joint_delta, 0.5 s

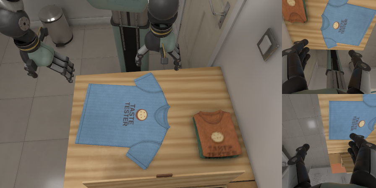R joints 136 30 -123 116 -66 32 72, 469 -152 365, -1 0 -100, -17 99 0, 110, tips 0 -65 146, 23 63 147, 0 63 147, -23 63 147. L joints 143 45 -118 136 -72 33 -84, 376 203 379, -1 0 -100, 17 -99 0, 111, tips 0 65 145, 23 -63 147, 0 -63 147, -23 -63 147. Torso joints 837. Base. Camera 791 221 925, -46 -9 -88, -16 99 -2

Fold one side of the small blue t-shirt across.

R446470458484559441351469t500513500i500479499m500479499r500479499 L420487453474530395633469t500487500i500521500m500521500r500521500 B500500500
